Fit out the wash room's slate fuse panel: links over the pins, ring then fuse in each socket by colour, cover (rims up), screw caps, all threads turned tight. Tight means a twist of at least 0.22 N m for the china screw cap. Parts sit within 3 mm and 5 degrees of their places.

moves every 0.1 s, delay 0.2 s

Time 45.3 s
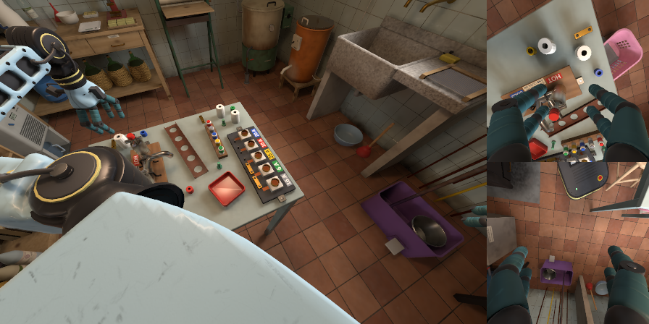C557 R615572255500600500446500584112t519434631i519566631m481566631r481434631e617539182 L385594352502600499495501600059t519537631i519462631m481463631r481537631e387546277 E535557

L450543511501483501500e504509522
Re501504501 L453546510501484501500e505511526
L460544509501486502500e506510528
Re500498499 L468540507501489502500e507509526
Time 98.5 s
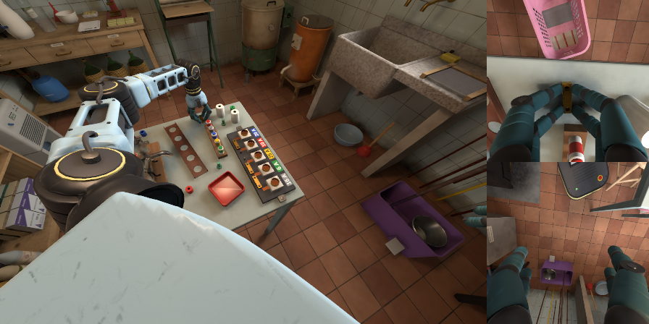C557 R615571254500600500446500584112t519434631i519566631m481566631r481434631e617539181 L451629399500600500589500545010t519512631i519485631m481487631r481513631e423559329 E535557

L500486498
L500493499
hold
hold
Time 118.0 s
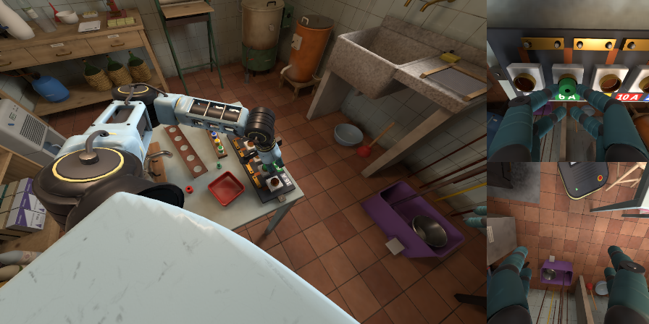C557 R615571255500600500446500584112t519434631i519566631m481566631r481434631e617539182 L526621328530594514458500591018t519517631i519482631m481490628r481511628e434564333 E535557

hold
Lt500496499i500508498m500501500
Lt500499500i500503499
Lt500501500i500499500m500499500r500501500
Lt500503500i500497500m500496500r500503500
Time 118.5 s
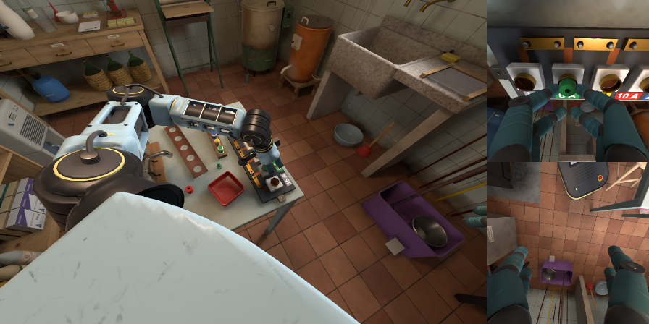C557 R615571255500600500446500584112t519434631i519566631m481566631r481434631e617539182 L526621328532594514458500591019t519517631i519482631m481491628r481511628e433564332 E535557

Lt500505500i500495500m500494501r500506501
Lt500507500i500493500m500489502r500509502
L499501499i500494500m500490502r500509502
Lt500502500i500497500m500492502r500507502
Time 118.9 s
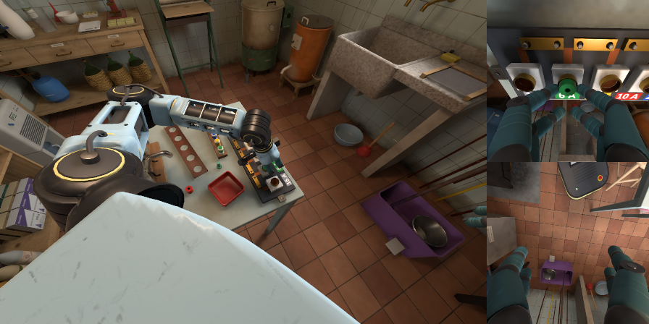C557 R615571255500600500446500584112t519434631i519566631m481566631r481434631e617539182 L526621328531594514458500591027t519521631i519479631m481487629r481515629e433564332 E535557

L499499499t500499500i500500499m500495501r500505501
L498493497500501502500t500499500i500501500
L495487493499502504500i500501500m500498500
L491481484496505509500
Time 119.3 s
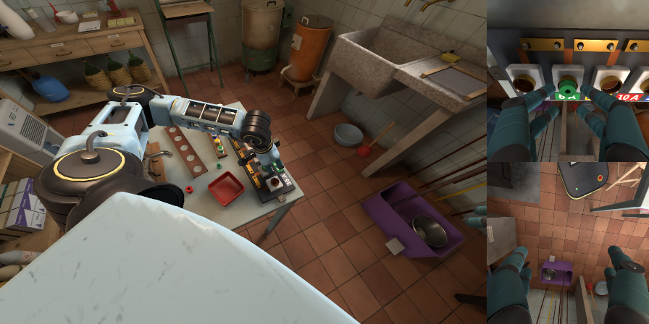C557 R615571255500600500446500584112t519434631i519566631m481566631r481434631e617539182 L525621328531594514459500591033t519524631i519475631m481477631r481523631e433564332 E535557

L486479476494507514500
L482484470493509518500
L481491468493510520500
L484500472494509518500
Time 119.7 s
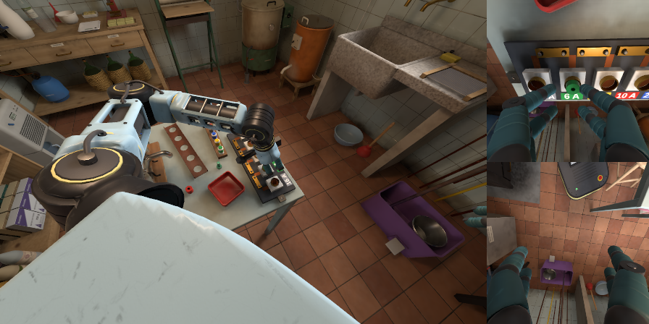C557 R615571255500600500446500584112t519434631i519566631m481566631r481434631e617539182 L522615322521597508464500593032t519524631i519476631m481476631r481524631e437562334 E535557

L488505479496506513500
L493505488497504508500
L496503495
hold
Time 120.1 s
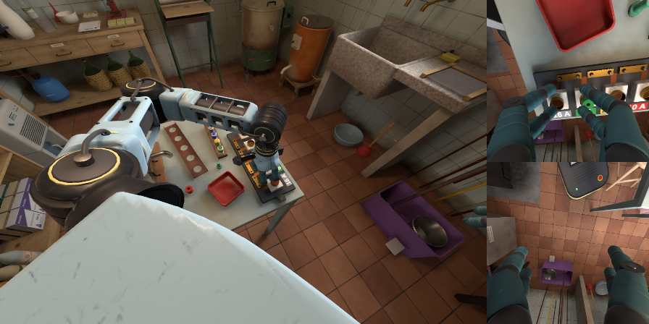C557 R615571255500600500446500584112t519434631i519566631m481566631r481434631e617539182 L516615313501600501473500596032t519524631i519476631m481476631r481524631e442562335 E535557

hold
hold
B500500501
B497499508
B493496520
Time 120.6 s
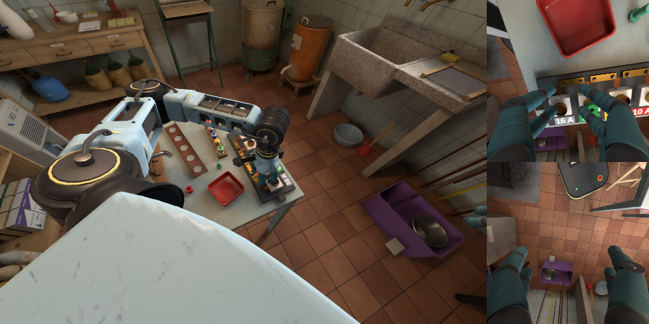C557 R615571255500600500446500584112t519434631i519566631m481566631r481434631e617539182 L516615313500600500474500597032t519524631i519476631m481476631r481524631e443563335 E535557

B487493535
B483491548
B479489558
B477487565
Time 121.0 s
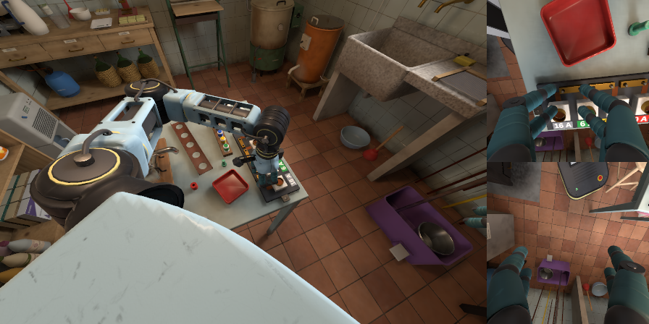C557 R614571254500600500446500584112t519434631i519566631m481566631r481434631e617539182 L516615312500600499474501597032t519524631i519476631m481476631r481524631e440562332 E535557

B475486570
B475486572
B476486570
B478487565
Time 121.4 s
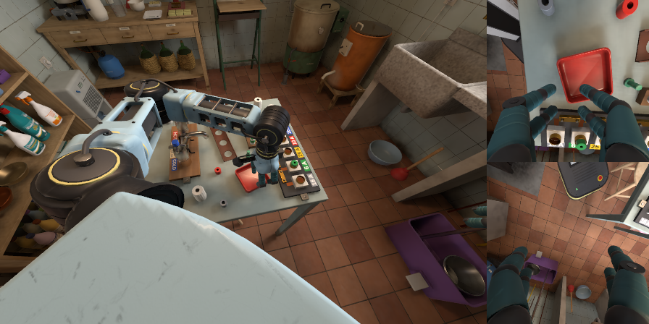C557 R615571254500600500446500584112t519434631i519566631m481566631r481434631e618539183 L516615313500600499474501597032t519524631i519476631m481476631r481524631e440562332 E535557

B480489557
B483492547
B488494534
B493496519
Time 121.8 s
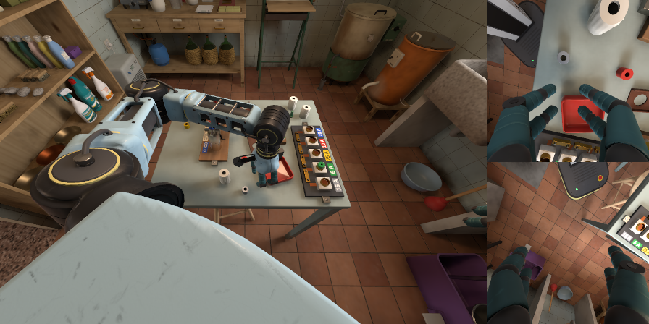C557 R615571255500600500446500584112t519434631i519566631m481566631r481434631e617539183 L516615313500600500474500597032t519524631i519476631m481476631r481524631e441563334 E535557

hold
hold
hold
hold
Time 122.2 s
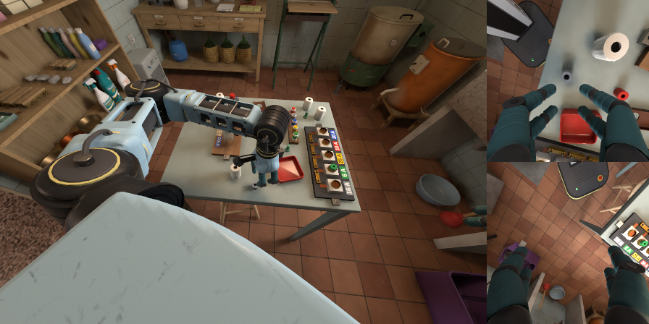C557 R615571255500600500446500584112t519434631i519566631m481566631r481434631e617539182 L516615313500600499474500597032t519524631i519476631m481476631r481524631e443563336 E535557

hold
hold
hold
hold
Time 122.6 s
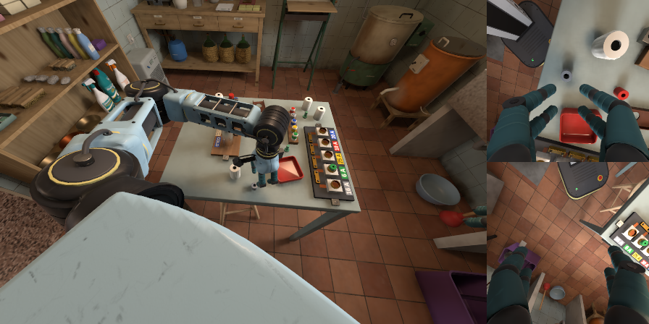C557 R615571254500600500446500584112t519434631i519566631m481566631r481434631e617539181 L516615313500600500474500597032t519524631i519476631m481476631r481524631e443563335 E535557

L500503500
L500507499
L500511498
L499513497
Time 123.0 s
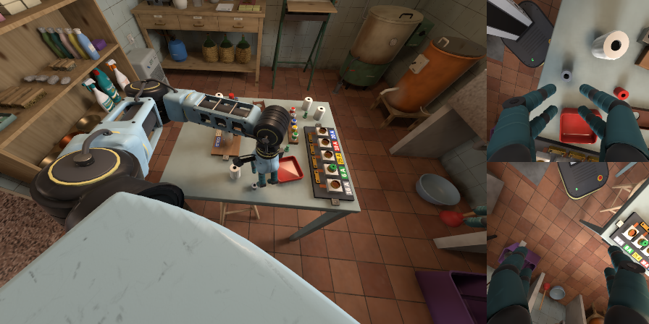C557 R615571255500600500446500584112t519434631i519566631m481566631r481434631e617539181 L516616313500600500474500597032t519524631i519476631m481476631r481524631e443563335 E535557

L498512497
L496509496
L496506497
hold
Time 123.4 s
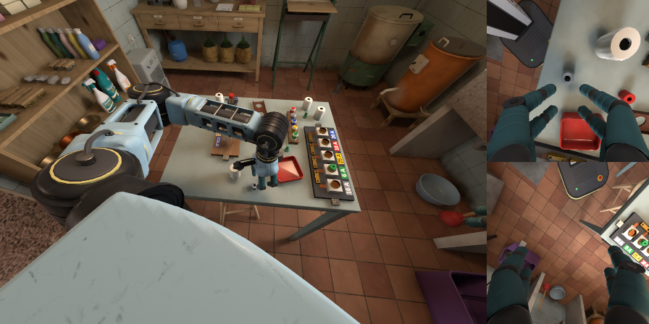C557 R615571255500600500446500584112t519434631i519566631m481566631r481434631e617539182 L516620312500600500474500597032t519524631i519476631m481476631r481524631e443565335 E535557

hold
hold
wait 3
L499503500
L500508500
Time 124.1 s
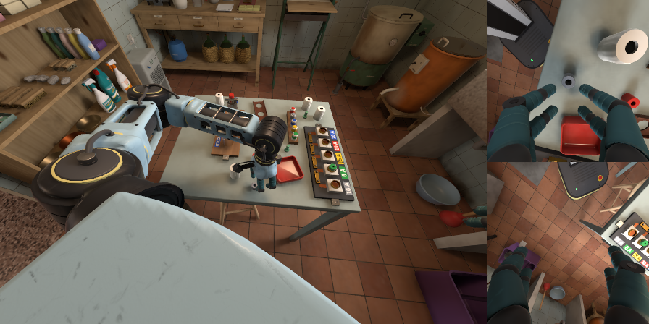C557 R615571255500600500446500584112t519434631i519566631m481566631r481434631e617539182 L516621312500600500474500597032t519524631i519476631m481476631r481524631e443565335 E535557

L500515500
L499519499
L499517499
L499513499
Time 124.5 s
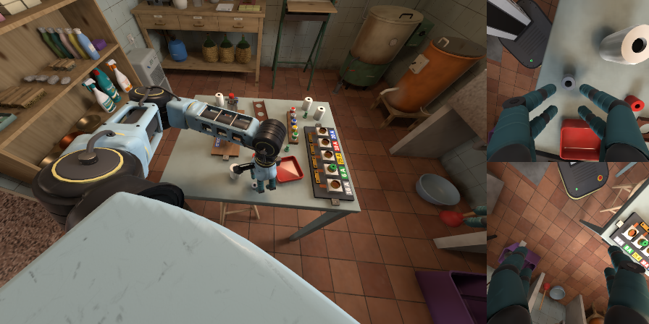C557 R615571255500600500446500584112t519434631i519566631m481566631r481434631e617539182 L516626312500600499474500597032t519524631i519476631m481476631r481524631e443567334 E535557

hold
hold
hold
hold
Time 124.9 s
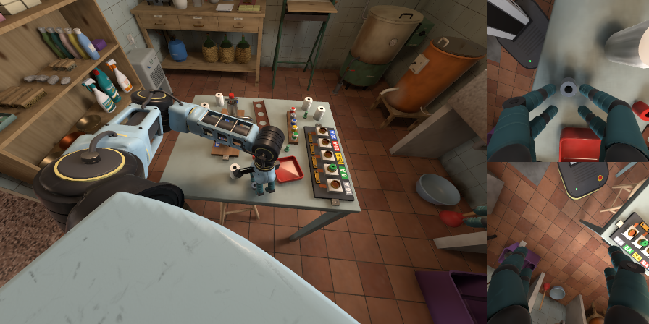C557 R615571255500600500446500584112t519434631i519566631m481566631r481434631e617539182 L516629312500600500474500597032t519524631i519476631m481476631r481524631e443568334 E535557

Lt500495500i500505500m500505500r500496500
hold
Lt500495500i500505500m500505500r500496500
Lt500496500i500505500m500504500r500496500
Lt500498499i500503499m500503499
Lt500494498i500509497m500508497r500492497
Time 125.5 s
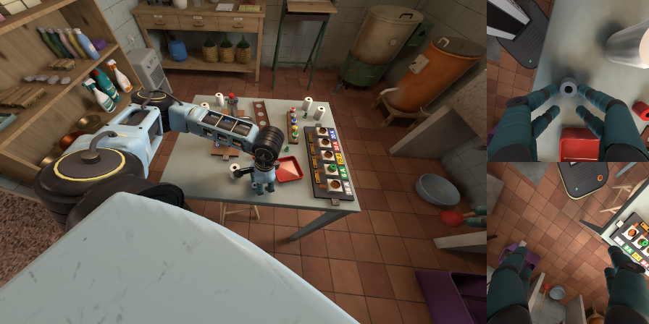C557 R615571255500600500446500584112t519434631i519566631m481566631r481434631e617539182 L516629312500600500474500597022t519519631i519481631m481481631r481520631e443568334 E535557

Lt500491497i500514495m500513495r500487495
Lt500490496i500516494m500514494r500486494
Lt500490496m500510496r500490496
Lt500489496i500516494r500495498
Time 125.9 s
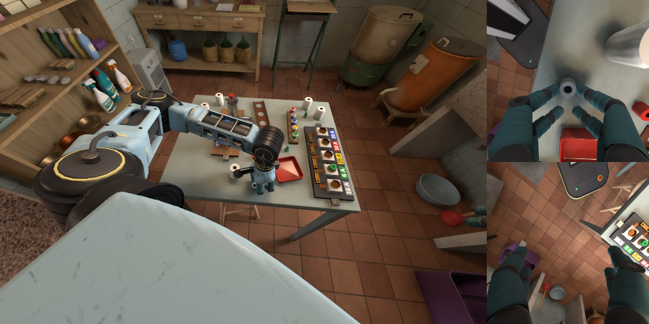C557 R615571255500600500446500584112t519434631i519566631m481566631r481434631e617539182 L516629312500600500474500597017t519517630i519483630m481491628r481510628e443568334 E535557

L499499500t500490497m500504499r500496499
L499497500
L499490500
L499481499t500491497i500515495m500503499r500497499
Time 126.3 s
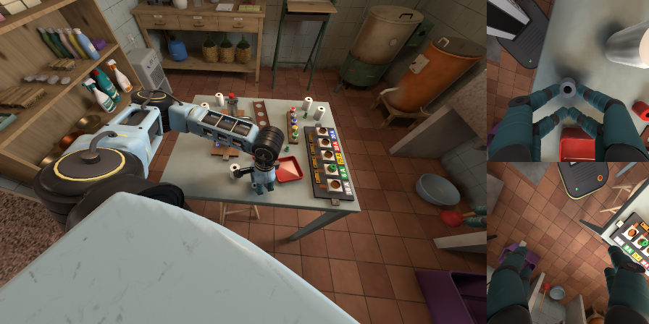C557 R615571255500600500446500584112t519434631i519566631m481566631r481434631e617539182 L516629312500600500474500597017t519516630i519483631m481494627r481507627e443568334 E535557

L499475499t500492498i500513496m500502500r500499500
L499476500t500493498i500512496m500501500r500500501
L499482500t500494498i500510496m500499500r500501500
Lt500495499i500508498m500497501r500503501
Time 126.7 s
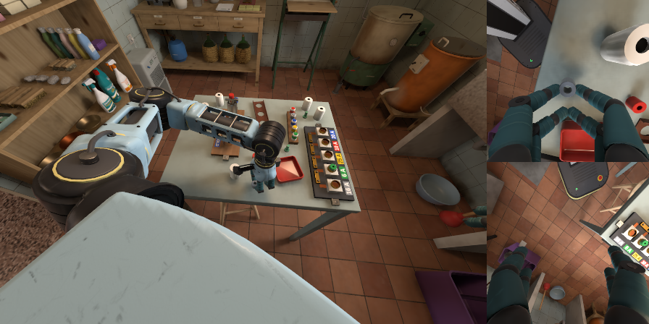C557 R615571255500600500446500584112t519434631i519566631m481566631r481434631e617539182 L516623312500600500474500597017t519516631i519483631m481494627r481507627e443565335 E535557

L499496500t500497499i500506498m500495502r500504501
Li500505499m500495502r500505502
Lt500498500i500504499m500496502
Lt500497499m500498501
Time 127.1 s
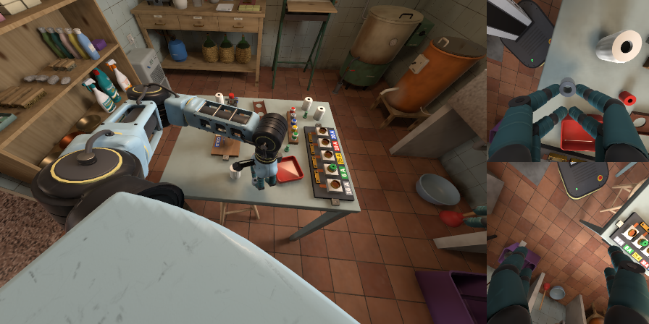C557 R615571255500600500446500584112t519434631i519566631m481566631r481434631e617539182 L516619312500600500474500597018t519517631i519482631m481490629r481510629e443565335 E535557

L502499499500502500500t500496499i500506498r500501500
L508498498501504499500t500497499i500505498
L518495498501508498500m500499500r500501500
L531492497501514497500
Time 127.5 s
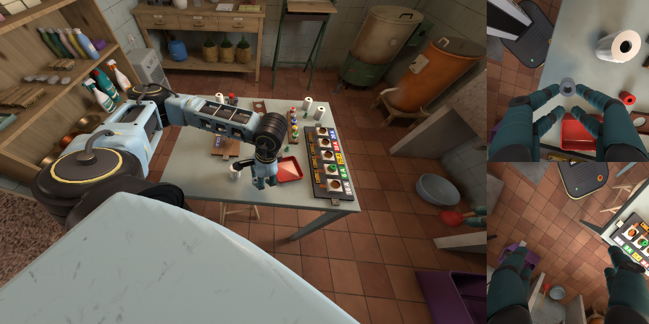C557 R615571255500600500446500584112t519434631i519566631m481566631r481434631e617539182 L517619312500600500476500597018t519517631i519482631m481488630r481513630e444565335 E535557

L544489496500520496500
L554487495500524495500t500496499i500507498m500502499r500498500
L560486495500527494500t500495498i500508497m500503498r500497499e551494499
L563487495500528493500i500509497m500504498
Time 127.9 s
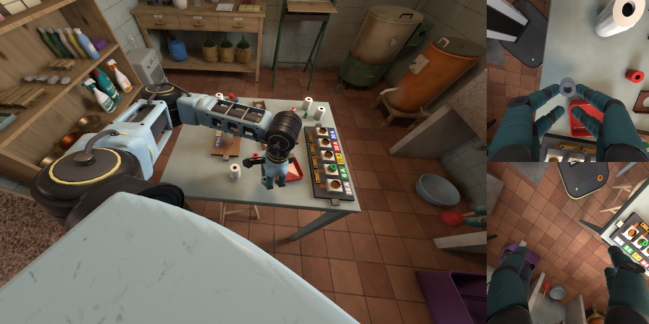C557 R615571255500600500446500584112t519434631i519566631m481566631r481434631e617539182 L528616311503600500493500600018t519517631i519482631m481487630r481514630e457565336 E535557

L564489495499529493500t500494498m500503499r500497499
L564491495499529493500i500510497m500503499r500497499
L564496495498529493500t500493498i500511497m500503500r500496499
L564500495498529493500
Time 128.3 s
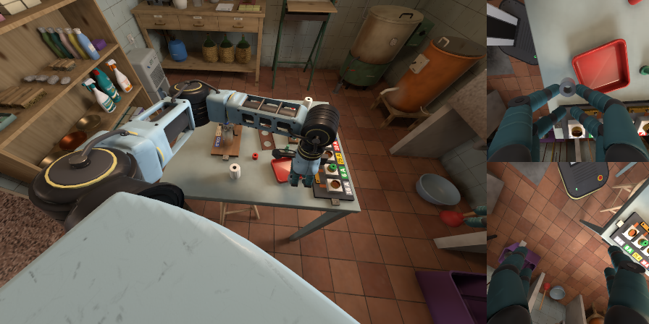C557 R615571254500600500446500584112t519434631i519566631m481566631r481434631e617539182 L553612309510599496531501595018t519517631i519483631m481491628r481510629e475563333 E535557

L560505496497527494500t500494498i500510497m500501500r500499500
L554509497498524494500t500495499i500508498m500498501r500502501
L542510497498519495500t500496499i500506498m500496501r500504501
L529510498499514496500t500497499i500505498m500495501r500505501
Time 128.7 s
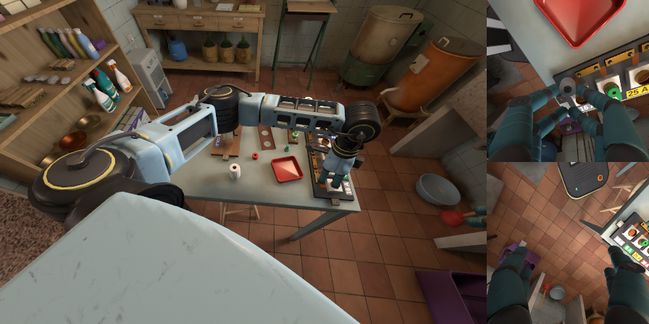C557 R614571254500600500446500584112t519434631i519566631m481566631r481434631e616539182 L573613308512599489558502581017t519516631i519483631m481493628r481508628e492562325 E535557

L516508499500508497500t500498499m500495501r500505501
L507504499500504498500t500498500i500504499m500496501r500504501
Lt500496499i500506498m500500501r500500501
L499500500t500493498i500510497m500505499r500495499
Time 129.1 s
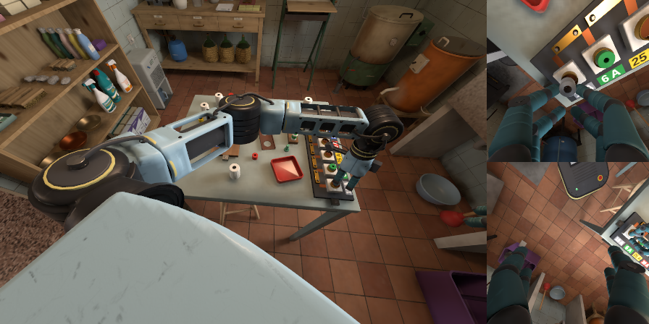C557 R614571255500600500446500584112t519434631i519566631m481566631r481434631e616539182 L583616307514598485570501571018t519517631i519482631m481488629r481513629e499562320 E535557

Li500511497m500506498r500494498
Lt500495499i500509498m500503499r500497499
Lt500496499i500507498m500499500r500501500
Lt500497499i500505498m500496501r500504501
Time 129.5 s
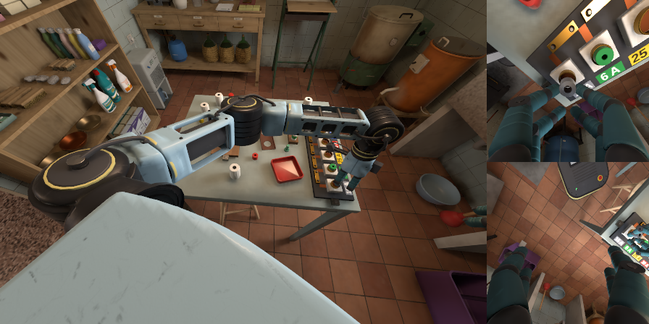C557 R614571254500600500446500584112t519434631i519566631m481566631r481434631e616539182 L584616307514598485571501571018t519517631i519483631m481491629r481510629e499562320 E535557

Li500504498r500504501
Lt500498499m500496501r500504501
Li500503499m500497501r500503501
Li500505499m500499501r500501501
Lt500494498i500508497m500504499r500496499
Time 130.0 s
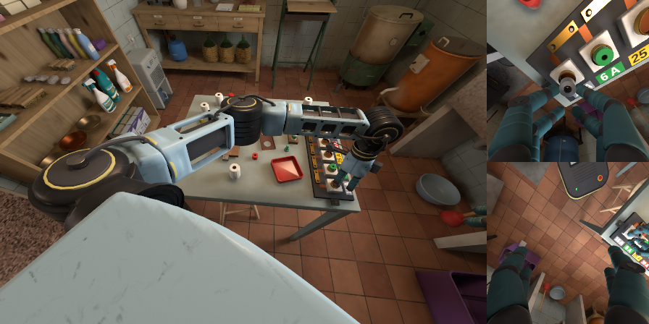C557 R614571254500600500446500584112t519434631i519566631m481566631r481434631e616539182 L584616307514598485571500571019t519517631i519482631m481487630r481514630e499562320 E535557

Lt500493498i500511497m500506498r500494498
Lt500494498i500510497r500495498
Lt500495499i500508498m500501500r500499500
Lt500496499i500506498m500498501r500502501
